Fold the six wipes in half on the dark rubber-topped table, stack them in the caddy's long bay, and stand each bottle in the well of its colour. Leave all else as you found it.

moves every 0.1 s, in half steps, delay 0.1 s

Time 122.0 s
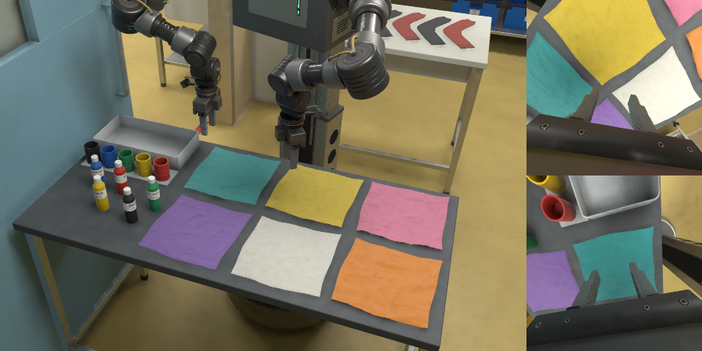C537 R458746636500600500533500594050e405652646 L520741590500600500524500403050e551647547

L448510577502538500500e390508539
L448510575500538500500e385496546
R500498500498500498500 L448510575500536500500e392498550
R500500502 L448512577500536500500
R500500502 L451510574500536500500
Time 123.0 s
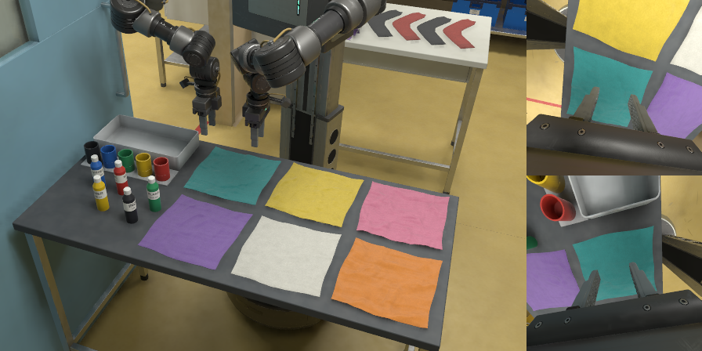C537 R458746637501600500533500594050e404652647 L498746622500600500470500405050e512652568

hold
hold
hold
hold
hold
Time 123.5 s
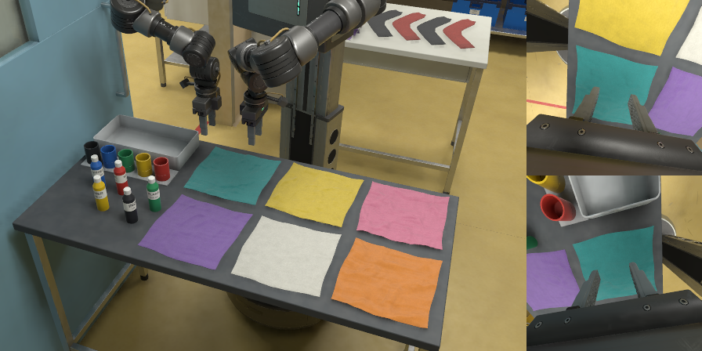C537 R458746637501600500533500594050e404652647 L496746624500600501467501406050e510653570

R500508500e502508498 L502508500e496504501
R500524500e502524498 L502524500e496520501
R500542500e502542498 L500542500e498540502
R500554500e502552500 L498552500e500552502
R500562500e502560500 L500560500e502560502
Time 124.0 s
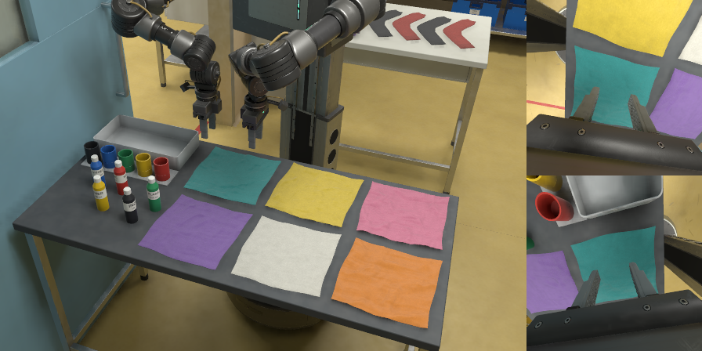C537 R458750637501600500533500594050e404656647 L497750624500600500467500406050e510657570

R500560500e502560500 L500560500e502560502
R500554500e502556500 L500556500e502556500
R500542500e500546498 L500544500e498546500
R500528500e500532498 L500528500e498532500
hold
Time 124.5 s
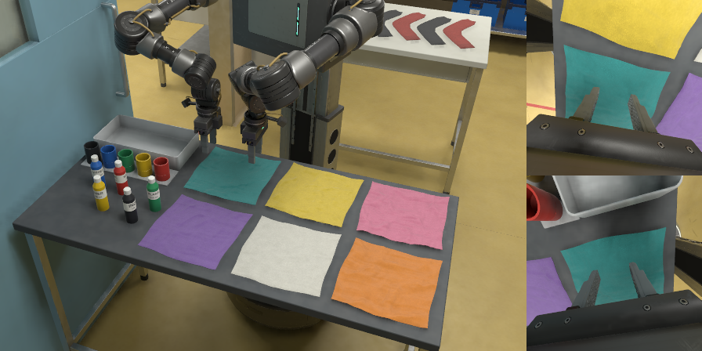C537 R458764637501600500533500594050e404670647 L497765624500600500467500406050e510671570

L500502500
L502500500
hold
hold
R500510500 L500510498
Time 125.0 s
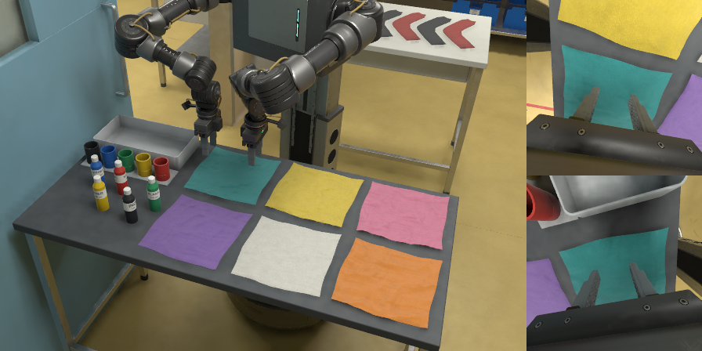C537 R458766637501600500533500594050e404672647 L497766624500600500467500406050e510672570

R502520498 L502520498
R504530499 L504530499498500500500
R504536499500500502500 L505536497
R504540499 L505540497
R505540497 L505540497
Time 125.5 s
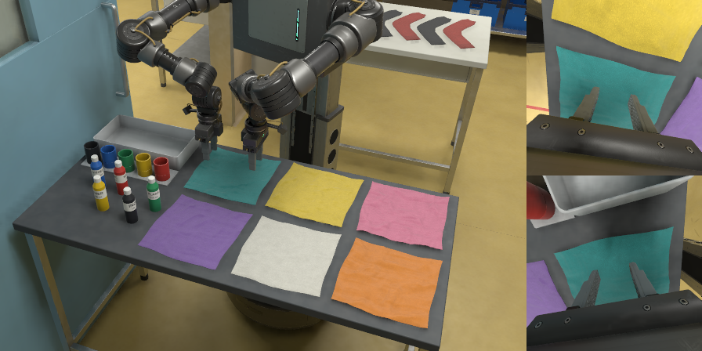C537 R459771636500600500533500594050e405676647 L497771623500600500467500406050e511677570

R507542497 L505540497
R504540499 L505540497
R504534501 L502534498
R502526498500500500500 L502526498
R502514498 L502514498
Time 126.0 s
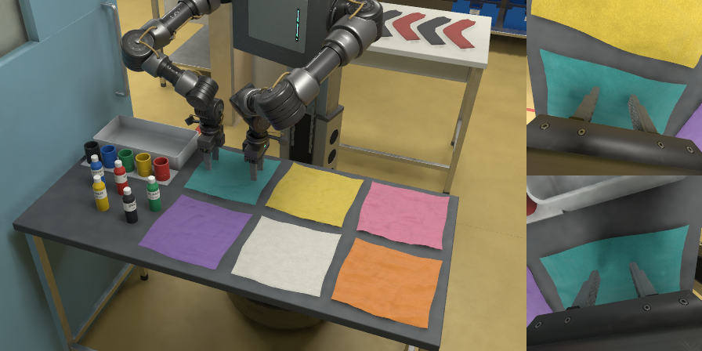C537 R460781636500600500533500594050e407684648 L498781622500600500467500406050e514685570

hold
hold
hold
R500502502 L500502500
hold
R500504500 L500504500
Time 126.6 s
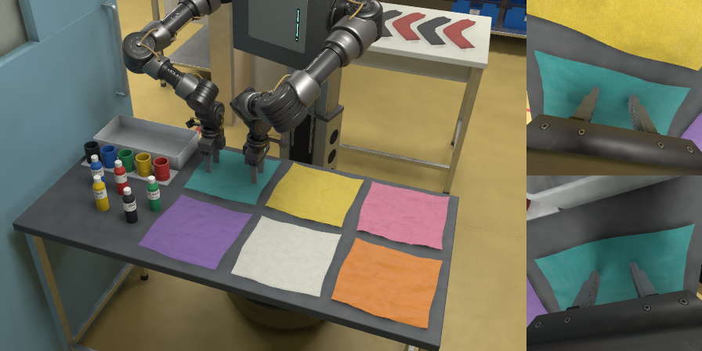C537 R460783636500600500533500594050e408686649 L498783622500600500467500406050e515686570

R500504500 L500504500
R500506500 L500506500
R500506500 L500506500
R500506500 L500506500
R502504500 L500504500
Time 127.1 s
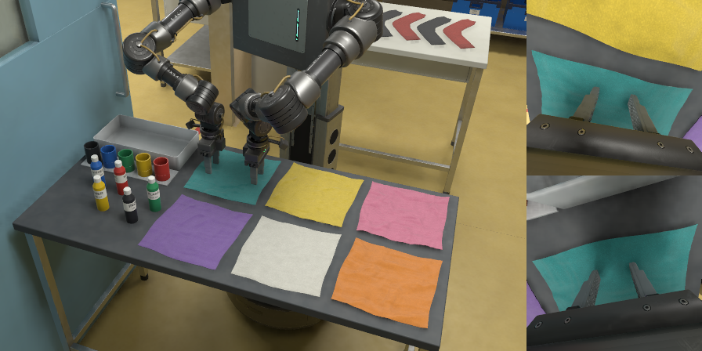C537 R460784636500600500533500594050e408687649 L498784622500600500467500406050e516687571

R500504500 L500504500
R500504500 L500504500
R500506500 L500506500
R500506500 L500506500
R500504500
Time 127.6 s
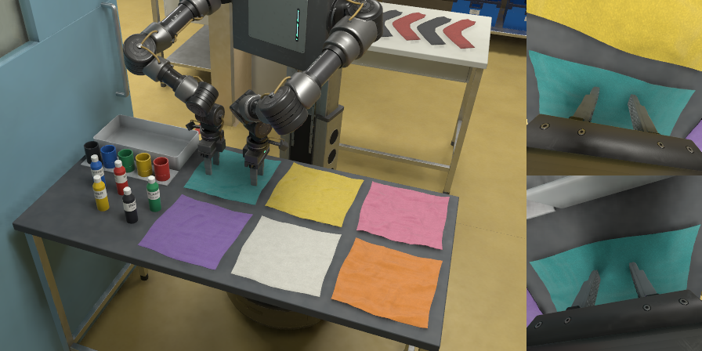C537 R460785636500600500533500594050e408687649 L498785622500600500467500406050e516688571

hold
R500500500500500500497
R500500500500500500490
R500500500500500500490
R500500500500500500505
R500500500500500500509
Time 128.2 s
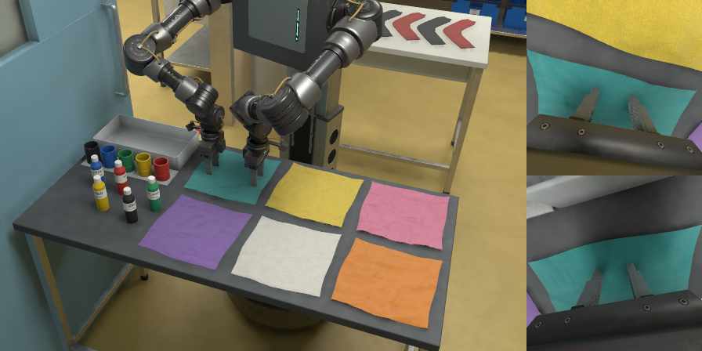C537 R460786636500600500533500594040e408688649 L498786622500600500467500406050e516688571

hold
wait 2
R500502500
R500504500 L500504500
hold
R500506500
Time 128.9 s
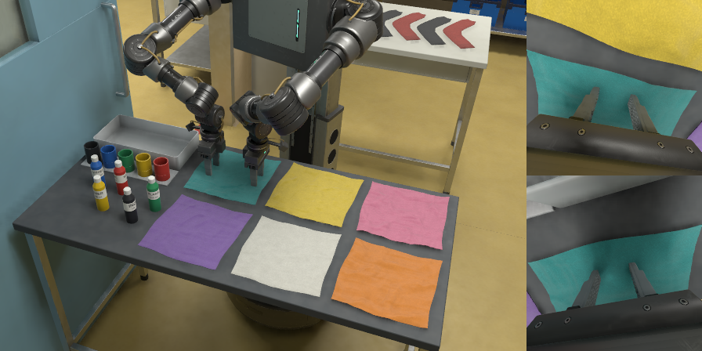C537 R460786636500600500533500594049e408688649 L498786622500600500467500406050e516688571

L500506500
R500504500
R500504500500500500495 L500504500500500500494
hold
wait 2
R500504500500500500494 L500504500500500500495
